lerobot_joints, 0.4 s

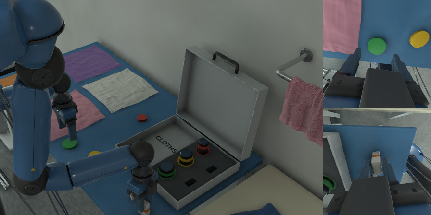R joints 18 -19 116 0 -97 57, 307 -291 48, 0 -1 -100, -96 -27 0, 28. L joints -20 -26 125 0 -99 19, 261 153 73, 0 0 -100, 0 -100 0, 76. Torso joints 741. Base. Camera -222 -1116 1198, 47 64 -61, 81 -59 0
{"right_j1.pos": 18.0, "right_j2.pos": -18.6, "right_j3.pos": 115.7, "right_j4.pos": -0.3, "right_j5.pos": -97.1, "right_j6.pos": 56.5, "right_grip.pos": 30, "left_j1.pos": -19.5, "left_j2.pos": -26.4, "left_j3.pos": 125.3, "left_j4.pos": -0.3, "left_j5.pos": -99.0, "left_j6.pos": 19.5, "left_grip.pos": 81, "t1.pos": 740.5, "forward.pos": 0.0, "left.pos": 0.0, "turn_left.pos": 0.0}

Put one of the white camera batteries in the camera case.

{"right_j1.pos": 18.0, "right_j2.pos": -18.6, "right_j3.pos": 115.7, "right_j4.pos": -0.3, "right_j5.pos": -97.1, "right_j6.pos": 56.5, "right_grip.pos": 14, "left_j1.pos": -19.5, "left_j2.pos": -26.4, "left_j3.pos": 125.3, "left_j4.pos": -0.3, "left_j5.pos": -99.0, "left_j6.pos": 19.5, "left_grip.pos": 81, "t1.pos": 740.5, "forward.pos": 0.2, "left.pos": 0.1, "turn_left.pos": 0.0}
